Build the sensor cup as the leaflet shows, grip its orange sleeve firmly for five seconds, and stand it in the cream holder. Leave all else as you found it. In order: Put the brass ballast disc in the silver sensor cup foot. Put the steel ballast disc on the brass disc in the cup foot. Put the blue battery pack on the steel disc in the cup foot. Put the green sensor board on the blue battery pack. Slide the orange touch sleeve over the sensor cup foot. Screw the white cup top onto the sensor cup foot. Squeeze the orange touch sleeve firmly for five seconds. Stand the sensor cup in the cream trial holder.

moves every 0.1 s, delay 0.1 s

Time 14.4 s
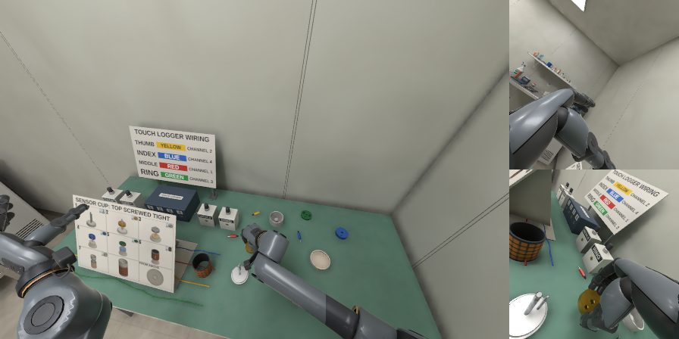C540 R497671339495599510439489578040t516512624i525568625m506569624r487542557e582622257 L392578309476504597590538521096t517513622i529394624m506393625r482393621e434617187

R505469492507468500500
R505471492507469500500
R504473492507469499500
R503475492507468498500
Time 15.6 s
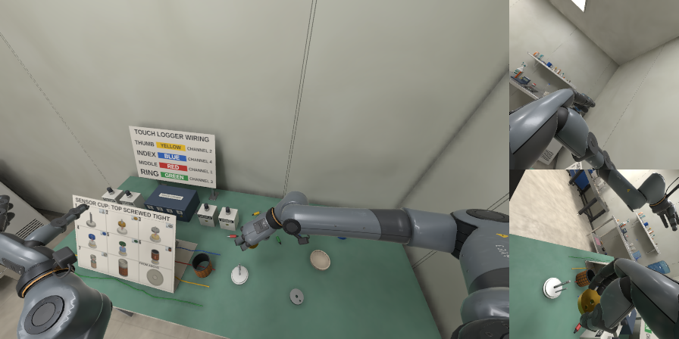C540 R496649327479594527419498441040t516512624i525568625m506569624r487542557e602578294 L392578309475504597590538521096t517513622i529394623m506393625r482393621e434617187

R491503492507470492500
R490504491506469491500
R490505491504470491500
R490506491503470490500
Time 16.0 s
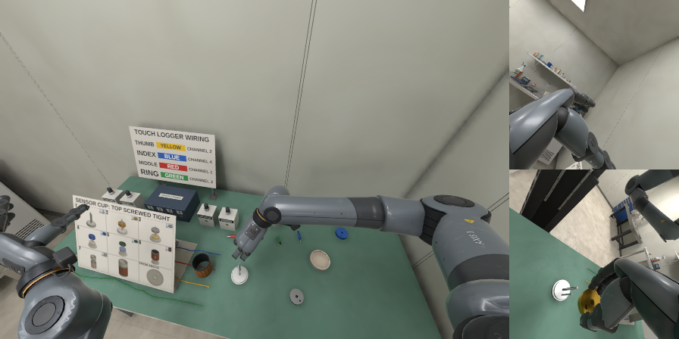C540 R492652324478594525450511414040t516512624i525568625m506569624r487542557e591578303 L392578309475504597590538521096t517513622i529394623m506393625r482393621e434617187

R490506491501470489500
R490506491498471487500
R489507492496472486500
R489508492493472487500
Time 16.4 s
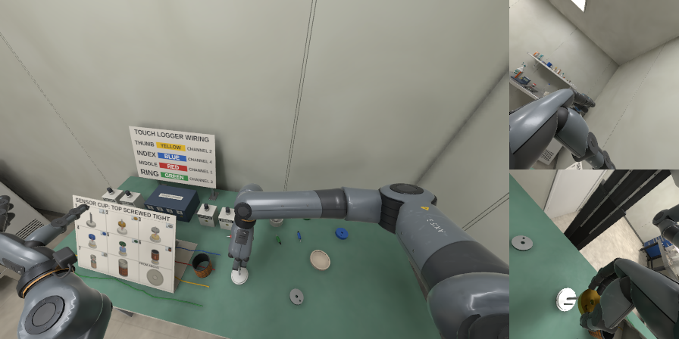C540 R488655319488598513501513401040t516512624i525568625m506569624r487542557e572579311 L392578309475504597590538521096t517513622i529394623m506393625r482393621e434617187

R489508492491473488500
R490508493492476489500
R493507494493481492500e459501501
R496503496496490496500
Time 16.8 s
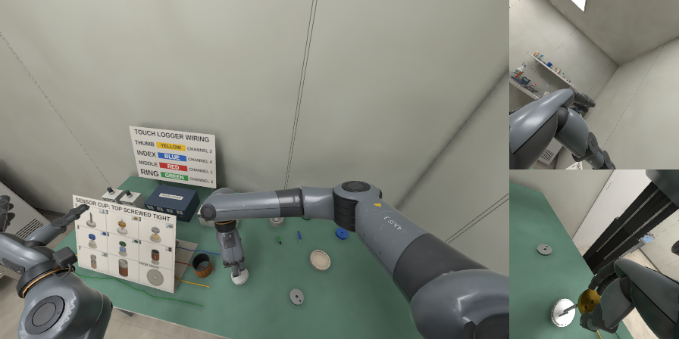C540 R485659316499600499533499406040t516512624i525568625m506569624r487542557e551580313 L392578309475504597590538521096t517513622i529394623m506393625r482393621e435617187

R499500499499497498500
hold
hold
R500500500
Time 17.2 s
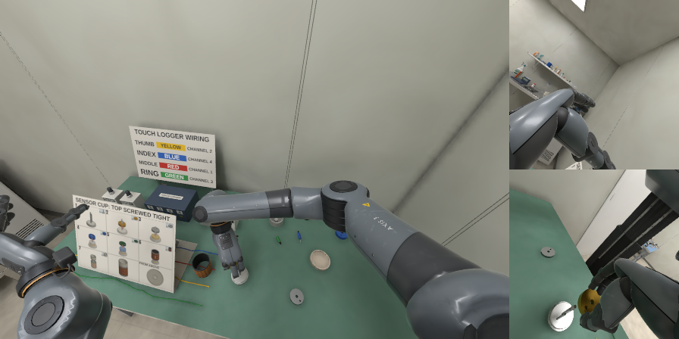C540 R484659316501600498535498407040t516512624i525568625m506569624r487542557e549580313 L392578309475504597590538521096t517513622i529394623m506393625r482393621e434617187

R501502500
R502504501501499500500
R502504501
R502504501500499501500
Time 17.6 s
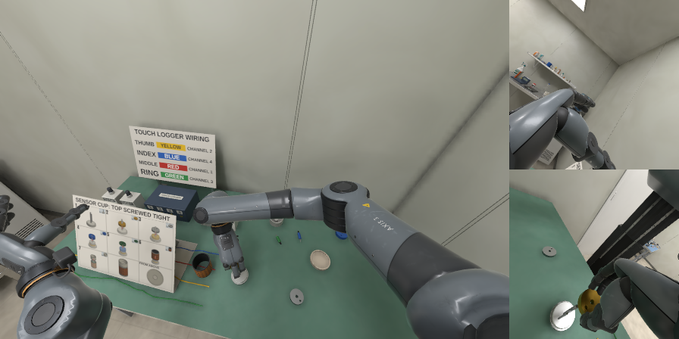C540 R485660316501600499536499407040t516512624i525568625m506569624r487542557e549580312 L392578309475504597590538521096t517513622i529394623m506393625r482393621e434617187

R503504501
R503504501500499500500
R502505501500498500500
R502505501
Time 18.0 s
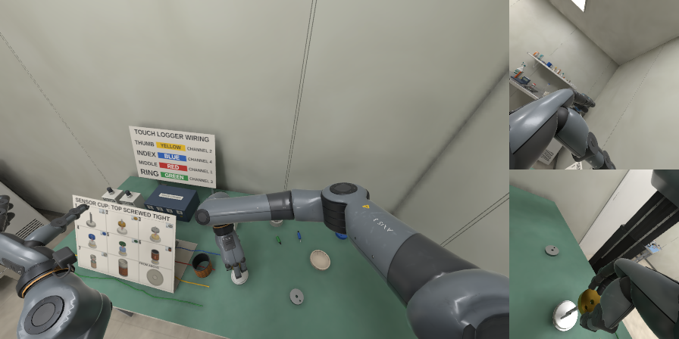C540 R486663317500600498538498408040t516512624i525568625m506569624r487542557e549581312 L392578309475504597590538521096t517513622i529394623m506393625r482393621e434617187

R502504501500499500500
R502504501500499500500
R502504500500499500500
R502504500
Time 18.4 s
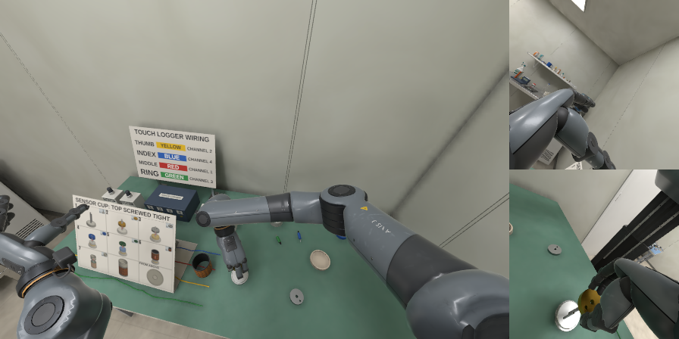C540 R487665317500600498540498408040t516512624i525568625m506569624r487542557e549582312 L392578309475504597590538521096t517513622i529394623m506393625r482393621e434617187

R501505501
R501505501
R501505500
R500505500
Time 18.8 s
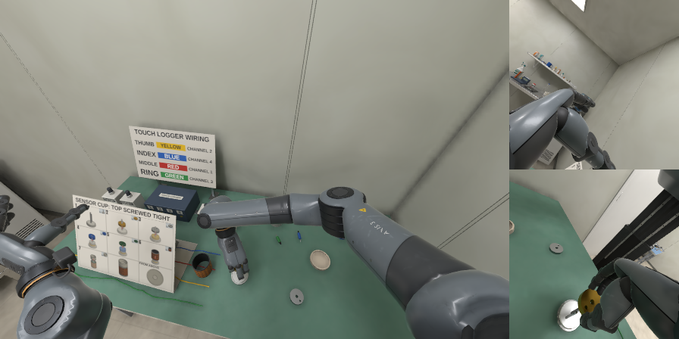C540 R487668317500600498540498408040t516512624i525568625m506569624r487542557e548583311 L392578309475504597590538521096t517513622i529394623m506393625r482393621e434617187

R500505500
R500505499
R500505499
R501505500
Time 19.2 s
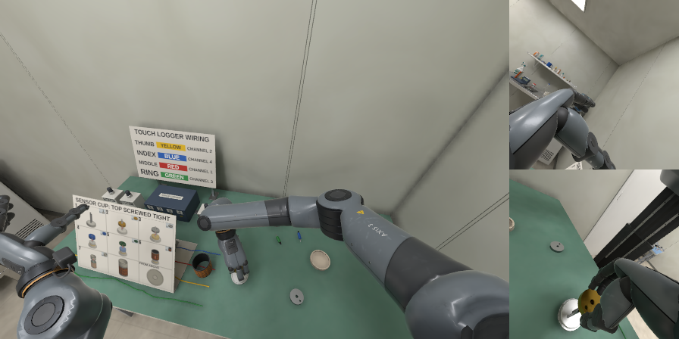C540 R487670317500600498540498408040t516512624i525568625m506569624r487542557e547585310 L392578309475504597590538521096t517513622i529394623m506393625r482393621e434617187

R501504500
R500504500
R500505500
R500505500
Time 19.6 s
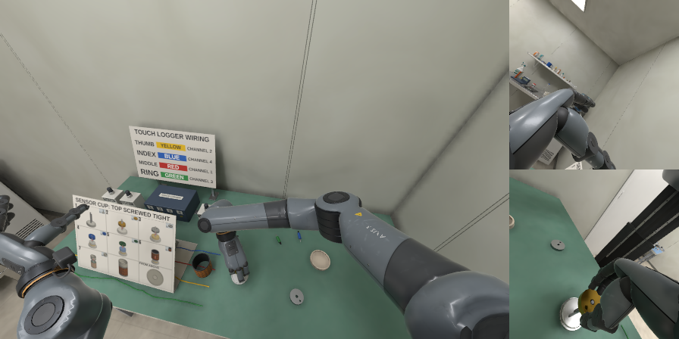C540 R487672317500600498540498408040t516512624i525568625m506569624r487542557e546586310 L392578309475504597590538521096t517513622i529394623m506393625r482393621e434617187

R500505500
R500505500
R500505500t504523497i499489498r500501500
R500504500
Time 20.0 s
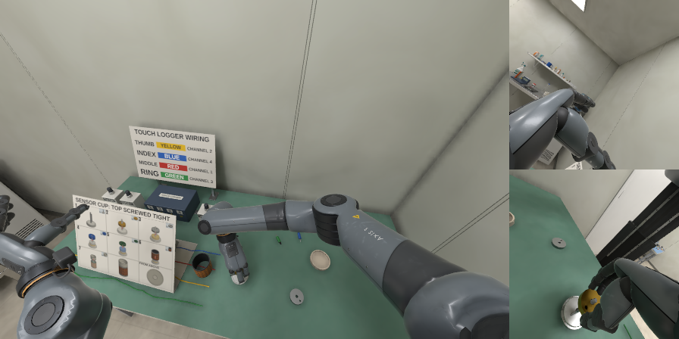C540 R487675317500600498540498408040t516512624i525569625m506569624r486542557e545587309 L392578309475504597590538521096t517513622i529394623m506393625r482393621e434617187

hold
hold
hold
R501507500
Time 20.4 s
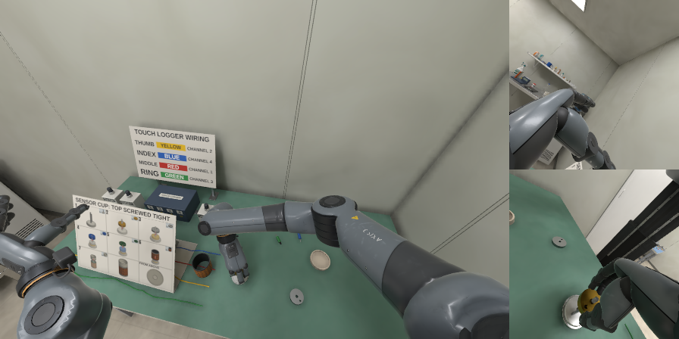C540 R487675317500600498540498408040t517512624i525569625m506569624r486543557e545587309 L392578309475504597590538521096t517513622i529394623m506393625r482393621e434617187

R501516500
R500518500
R500516500t501522497i499488497
R500513499
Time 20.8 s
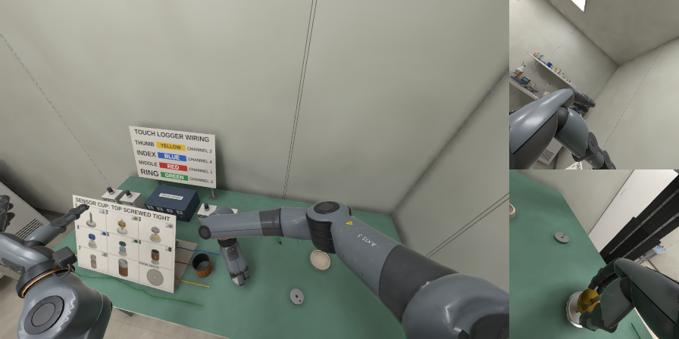C540 R487683317501600498539498408040t517512624i525569625m506569624r486543557e542591306 L392578309475504597590538521096t517513622i529394623m506393625r482393621e434617187

R500509499
R500505500
hold
hold
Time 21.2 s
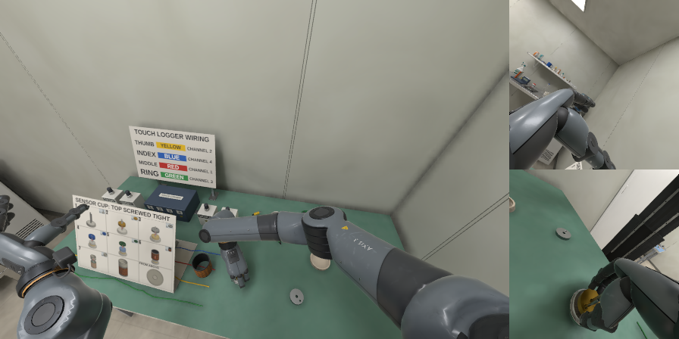C540 R487685317500600498539498408040t516512624i525569625m506569624r486543557e540592305 L392578309475504597590538521096t517513622i529394623m506393625r482393621e434617187

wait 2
R500501500
R500502500
R500502499500499500500
R500502499
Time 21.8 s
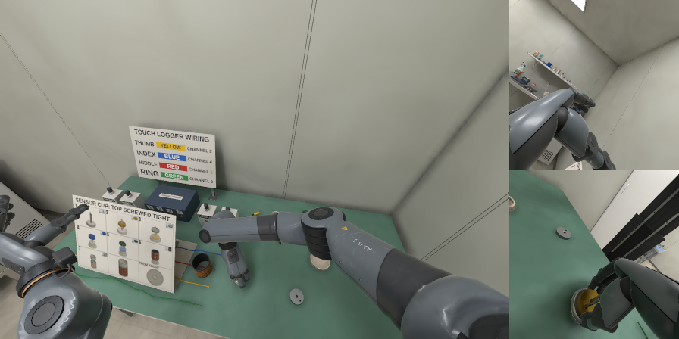C540 R487686317500600498540498408040t516512624i525569625m506569624r486543557e539593304 L392578309475504597590538521096t517513622i529394623m506393625r482393621e434617187

R500502500
R500502500
R500502500
R501503500
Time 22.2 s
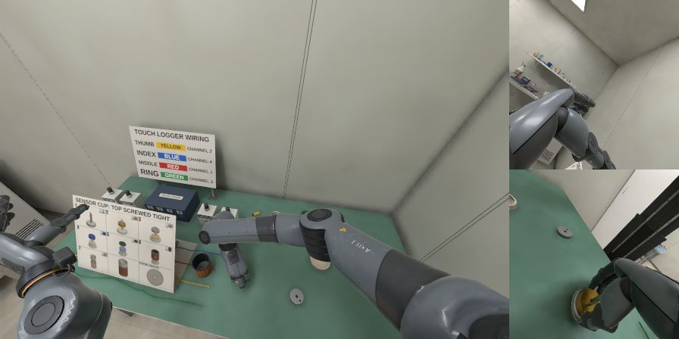C540 R487687317500600498540498408040t516512624i525569625m506569624r486543557e539593304 L392578309475504597590538521096t517513622i529394623m506393625r482393621e434617187

R500499500
R500499500
hold
hold
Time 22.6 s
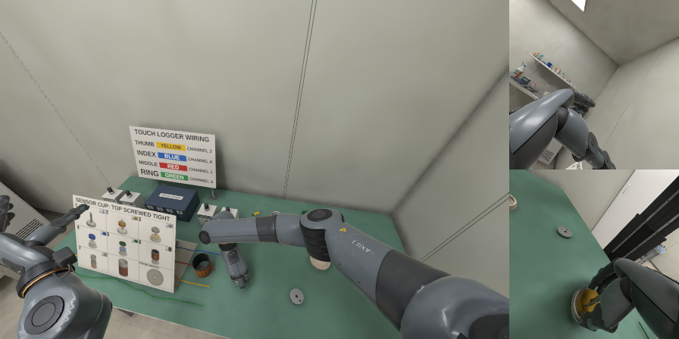C540 R487687317500600498540498408040t516512624i525569625m506569624r486543557e539593304 L392578309475504597590538521096t517513622i529394623m506393625r482393621e434617187

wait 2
Rt500511499i500494499m500496499
Rt499500500i500499500m500499500
Rt500499500i500501500m500501500
Rt500499500i500502500m500502500
Rt500499500i500502500m500502500
Rt500498500i500503500m500503500
Rt500493499i501511499m500511500r500499504
Ri501515499m500513500r500499505
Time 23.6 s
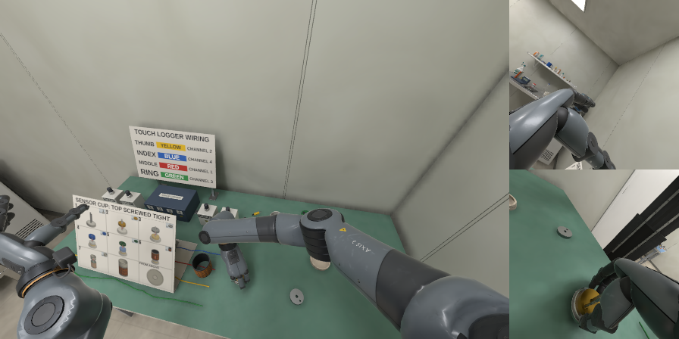C540 R487687317500600498540498408055t516506623i526577625m506578624r487542559e539593304 L392578309475504597590538521096t517513622i529394623m506393625r482393621e434617187

Rt501496500m500511500r500499505
Rt501501500i501506500r500499505
Rt500504500r500499504
Rt500504500r500499504
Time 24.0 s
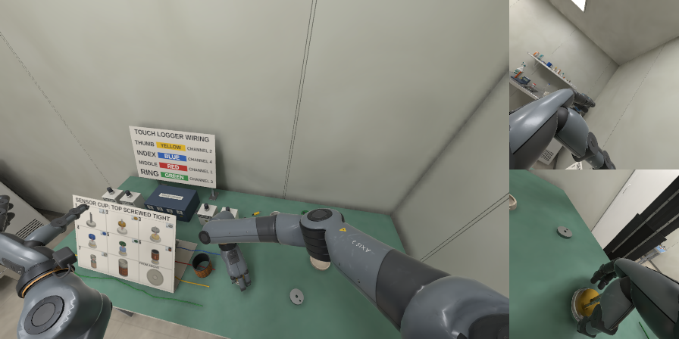C540 R487687317500600498540498408064t517506623i527586625m506586624r487541565e539593304 L392578309475504597590538521096t517513622i529394623m506393625r482393621e434617187

hold
hold
R500484500t500499500i500501500m500502500
R500466500
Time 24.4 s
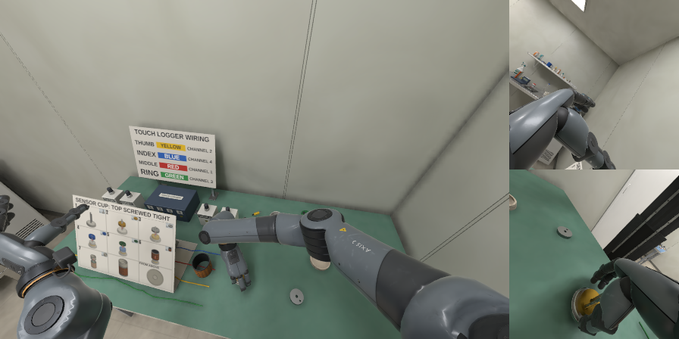C540 R487684317500600498540498408062t517507623i527586625m506586624r487541566e541592305 L392578309475504597590538521096t517513622i529394623m506393625r482393621e435617187

R502454499500502501500
R505451498501504501500e532477515
R512464496504511503500e540481511
R520481493506518505500
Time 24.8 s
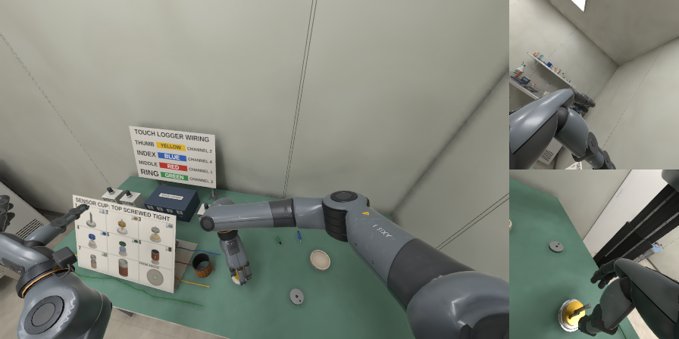C540 R490666317498600502533503405064t517506623i527587625m506587624r487541566e556583311 L392578309476504597590538521096t517513622i529394623m506393625r482393621e434617187

R528492490506524507500
R532496489506527508500
R534499488505528508500
R534500487503529508500
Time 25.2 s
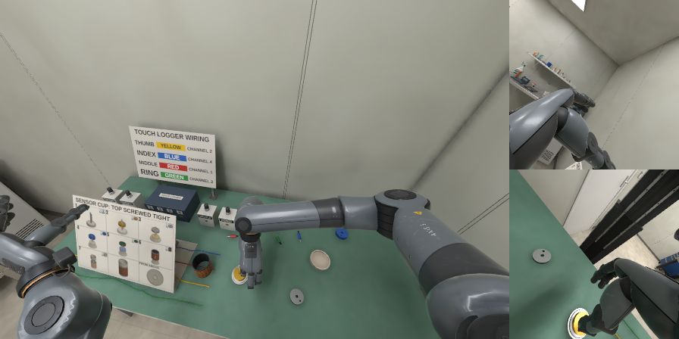C540 R504663312490598516487514402064t517506623i527587625m506588624r487541566e584581305 L392578309476504597590538521096t517513622i529394623m506393625r482393621e434617187

R535501486501529507500
R536502486498529505500e550485467
R536504487496529504500
R535506488495529503500
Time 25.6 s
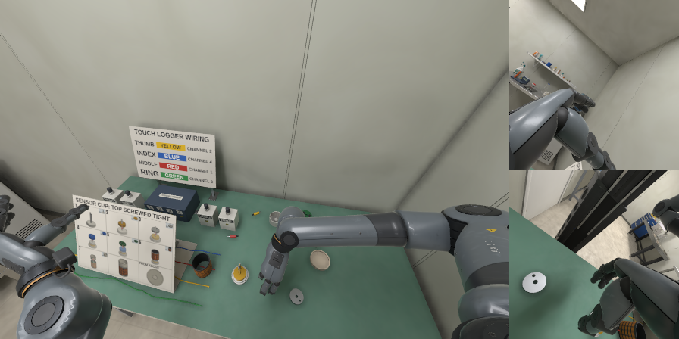C540 R518664307490598518449510415064t517506623i527587625m506588624r487541566e606575291 L392578309476504597590538521096t517513622i529394623m506393625r482393621e434617187

R533509489492529502500
R531511490490528501500
R527513491489526499500
R524515492489523498500
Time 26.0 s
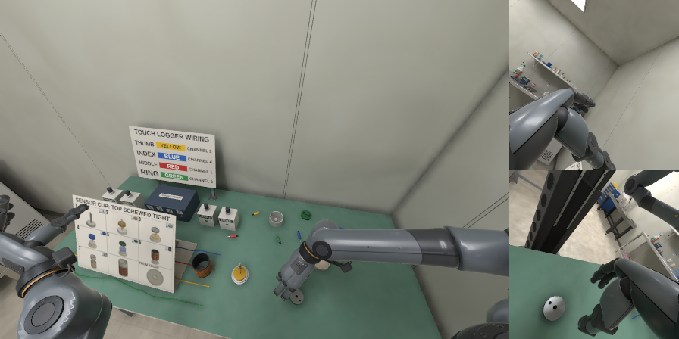C540 R532669302495600507417500444064t517506623i527587625m506588624r487541566e616571279 L392578309476504597590538521096t517513622i529394623m506393625r482393621e434617187

R517517495492517498500
R510517497495510498500
R505511498498505499500
hold
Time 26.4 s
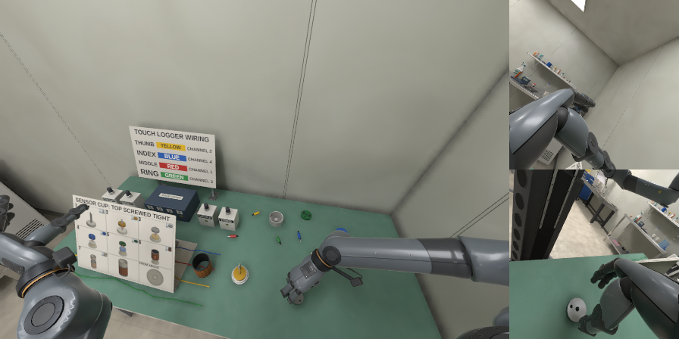C540 R538675300498600499408498460064t517506623i527587625m506588624r487541566e618572276 L392578309475504597590538521096t517513622i529394623m506393625r482393621e434617187

R500500500500500500500
hold
hold
R499517501
R498532502
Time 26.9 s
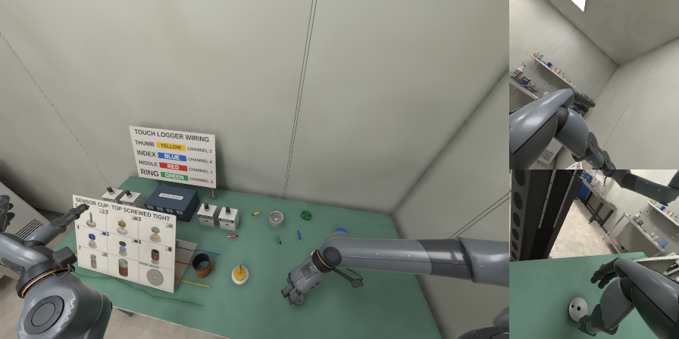C540 R538678300498600499408498460064t517506623i527587625m506588624r487541566e617574277 L392578309475504597590538521096t517513622i529394623m506393625r482393621e434617187

R499531502
R500522501e493512504
R500512500
R500503500
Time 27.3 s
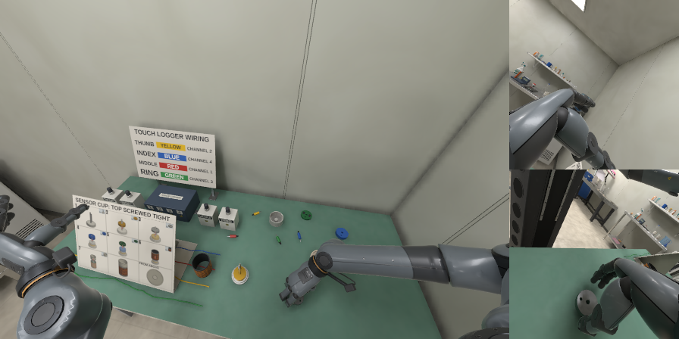C540 R537688300498600499408497460064t517506623i527587625m506588624r487541566e613581278 L392578309475504597590538521096t517513622i529394623m506393625r482393621e434617187

hold
hold
hold
R500501500
R500503500
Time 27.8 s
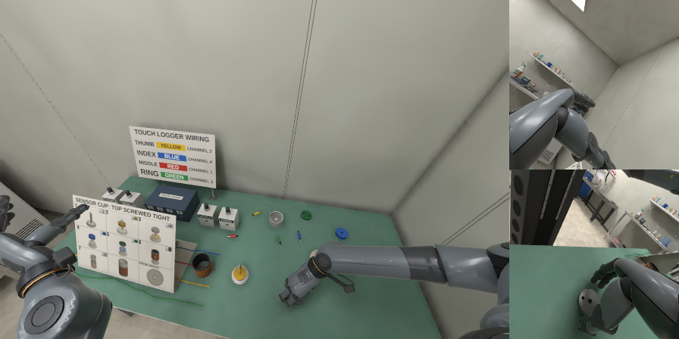C540 R537689301498600499408498460064t517506623i527587625m506588624r487541566e613581278 L392578309475504597590538521096t517513622i529394623m506393625r482393621e434617187

R500503500
R500503500
R500503500
R500503500
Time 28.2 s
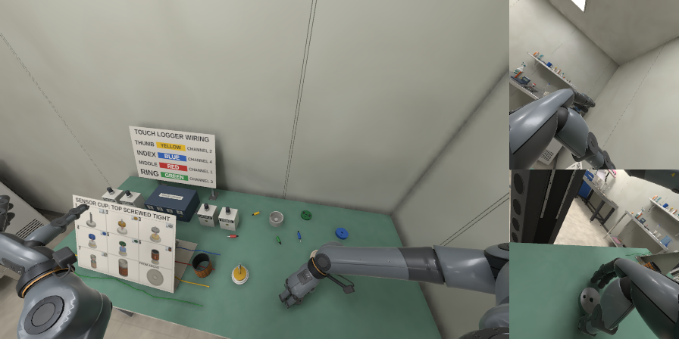C540 R537690301498600499408498460064t517506623i527587625m506588624r487541566e613582278 L392578309475504597590538521096t517513622i529394623m506393625r482393621e434617187

R500503500
R500500500
hold
hold
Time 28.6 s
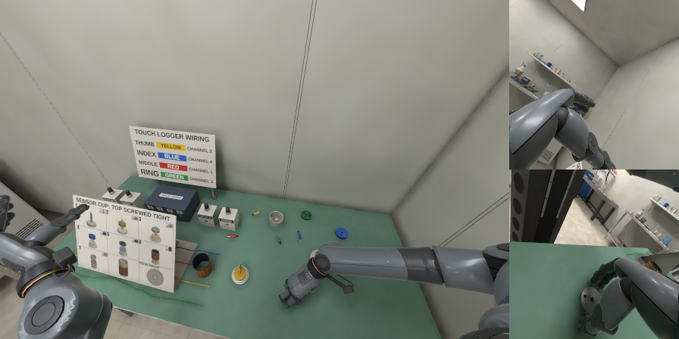C540 R537690301498600499408498460065t517506623i527587625m506588624r487541566e613582278 L392578309475504597590538521096t517513622i529394623m506393625r482393621e434617187

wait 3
R500501500
R500502500t500504501i500498500m500497501
Rt500506501i500496500m500495501
Rt500506500m500495500
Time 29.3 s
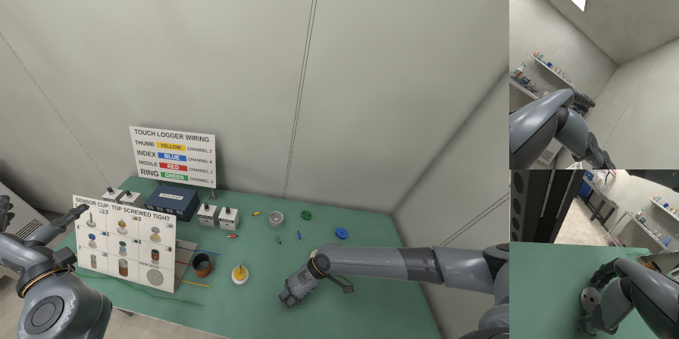C540 R537690301498600499408498460062t517507624i527585625m506585625r487541566e613582278 L392578309475504597590538521096t517513622i529394623m506393625r482393621e434617187

Rt500504500i500496500m500495500
Ri500495500m500494500
R499502499t500505500m500495500
Ri500495500m500495500
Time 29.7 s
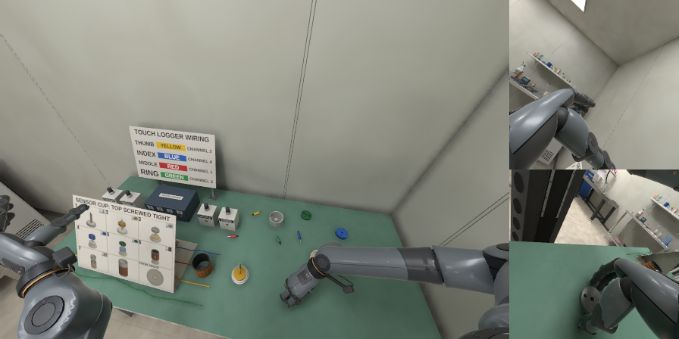C540 R537690301498600499408498460055t517507624i526579625m506578625r487541566e613582278 L392578309475504597590538521096t517513622i529394623m506393625r482393621e434617187

Ri500495500m500494500
Ri500495500
Ri499494500m500494500
Rt500506500i499494500m500500499
Ri499494500
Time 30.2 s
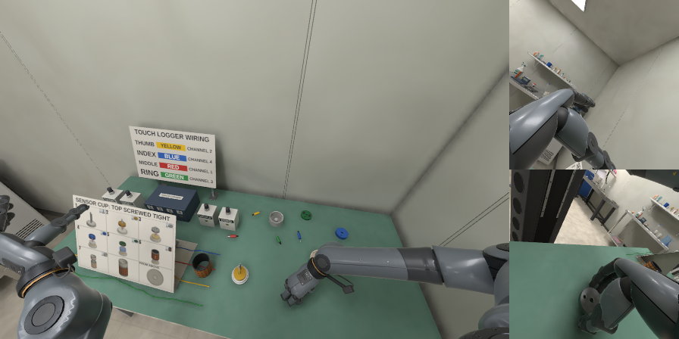C540 R537690301498600499408498460048t517508624i526572625m506574625r487541566e613582278 L392578309475504597590538521096t517513622i529394623m506393625r482393621e434617187

Ri500499500
Rt500507500m500501500
hold
Rt500507500
Rt500507500
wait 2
Rt500507500
Rt500506500i500496499m500499500
Rt501512499i499494499m500496499r500500498
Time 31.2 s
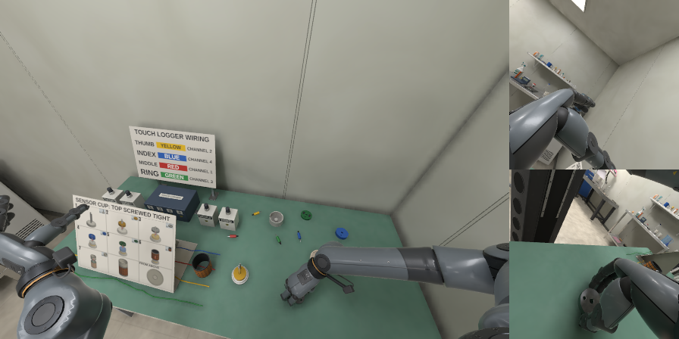C540 R537690301498600499408498460047t517510624i526572625m506575624r487541566e613582278 L392578309475504597590538521096t517513622i529394623m506393625r482393621e434617187

Rt501518498i499491498m500493498r500500497
Rt501519498
Rt501519497i499491498m500495499r500500497
Rr500500497
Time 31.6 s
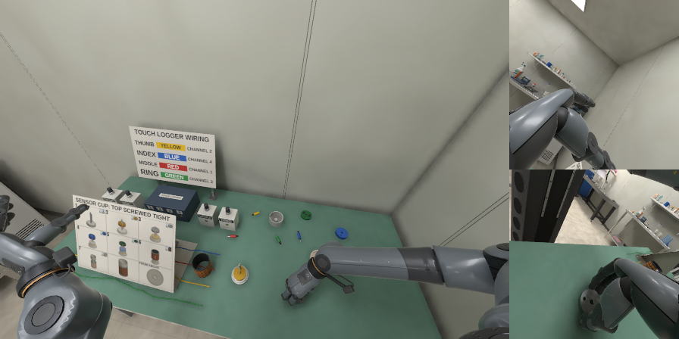C540 R538690301499600500408499460042t516512623i526570624m506571623r487541563e613582278 L392578309475504597590538521096t517513622i529394623m506393625r482393621e434617187

Rt502519497i499491498
Rt502519498m500495499r500500497
hold
R498499499
R498488499500499501500r500501498
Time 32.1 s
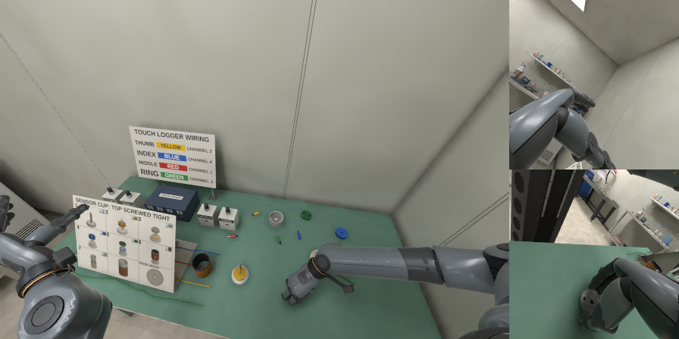C540 R538690301499600499408498460041t516513623i526570624m506571623r487541559e613582278 L392578309475504597590538521096t517513622i529394623m506393625r482393621e434617187

R498476500501497501500
R495474501504490502500t501513499i499492499m500497500r500501498
R491480501507482503500m500496499r500501498
R488483502510476503500t502515498i499490498
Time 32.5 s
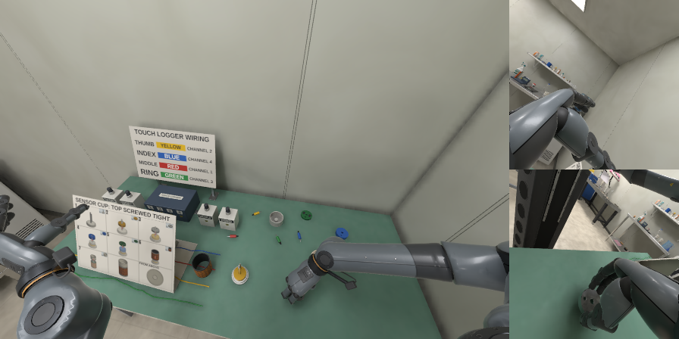C540 R535681301495600505415498447041t516513624i526571625m506572624r487542557e615577279 L392578309475504597590538521096t517513622i529394623m506393625r482393621e434617187

R486483503511473502500t502517498m500494498
R485483503511472500500i499489497
R483484503511471499500m500494498
R482484503509471498500e486500520
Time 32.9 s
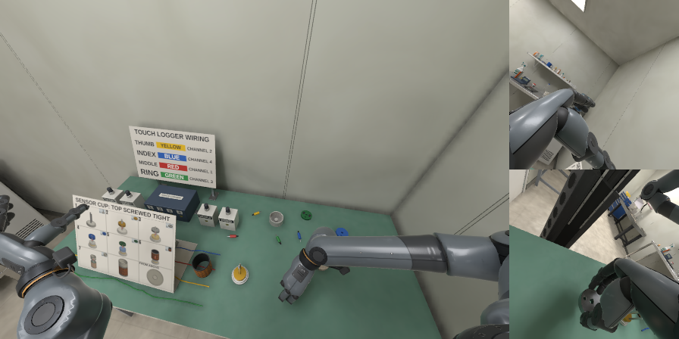C540 R529674303489598517441508420041t516513624i526570625m506571624r486542556e612576283 L392578309475504597590538521096t517513622i529394623m506393625r482393621e434617187

R480485504508471497500e482501523
R478485505507471496500e478502525
R478485505506471495500
R477485505506471494500
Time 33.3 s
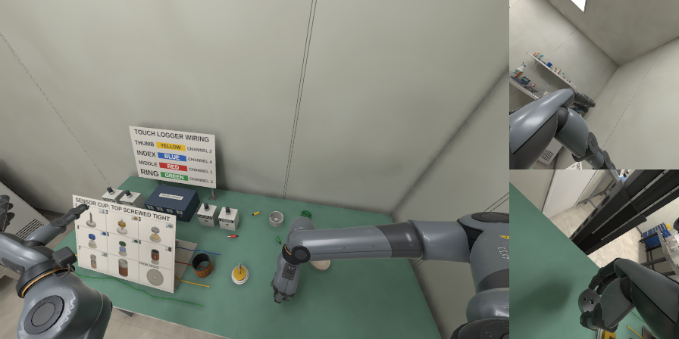C540 R520667305484596523482520404041t516513624i526570625m506571624r486542556e602577294 L392578309475504597590538521096t517513622i529394623m506393625r482393621e434617187

R476486505505470494500
R476487505504470493500
R476488506503471492500
R475489508501471491500
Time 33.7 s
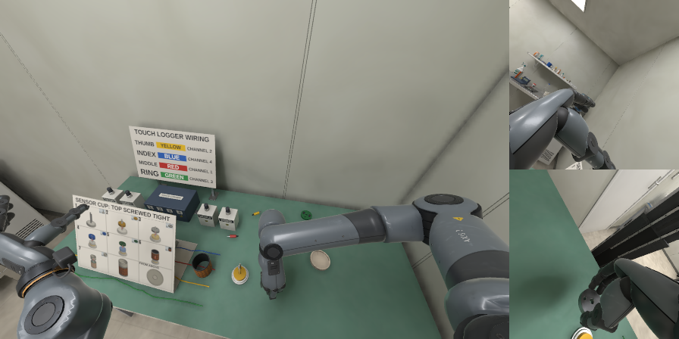C540 R509661307483596522535527410041t516513624i526570625m506571624r486542556e586578306 L392578309475504597590538521096t517513622i529394623m506393625r482393621e434617187

R474491508500471491500
R473493509498472490500
R474496510496472489500
R474497510494472490500
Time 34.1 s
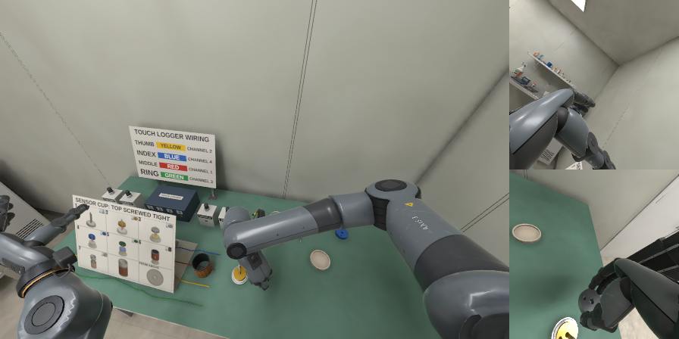C540 R499658310489598514570518431041t516513624i526570625m506571624r486542556e563577313 L392578309475504597590538521096t517513622i529394623m506393625r482393621e434617187

R475498510493474490500e447496504
R477499509493477492500e450489502
R482500507494481494500e460488500
R490500504497490497500e478494499
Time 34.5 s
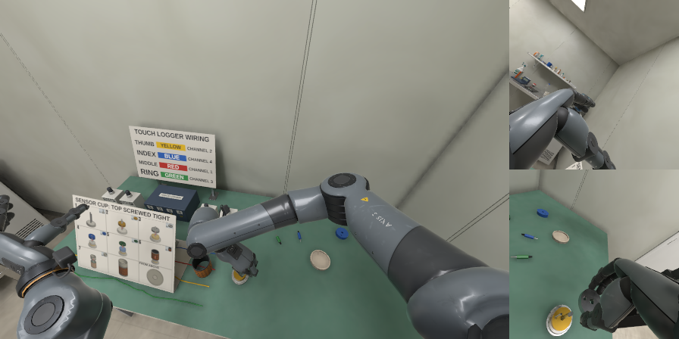C540 R488658314501600500593499464041t516513624i526570625m506571624r486542556e542574314 L392578309475504597590538521096t517513622i529394623m506393625r482393621e435617187

R498499501499497499500
R501499501
hold
hold
